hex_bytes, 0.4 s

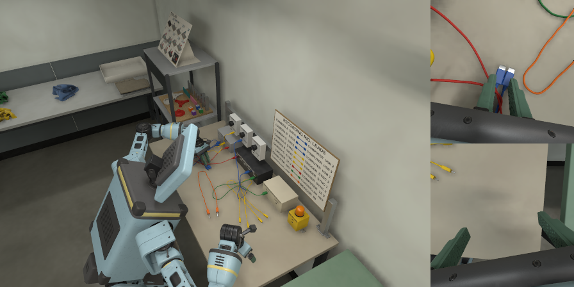R 72 1162 695, 26 94 23, 66 0 -75, 110. L -109 1267 1389, 35 87 -35, -69 -1 -72, 21. Base. Camera 1310, -3 63 78, 100 4 0

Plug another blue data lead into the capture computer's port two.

8008008008008008000007C57FD8F086F758772D00800800800
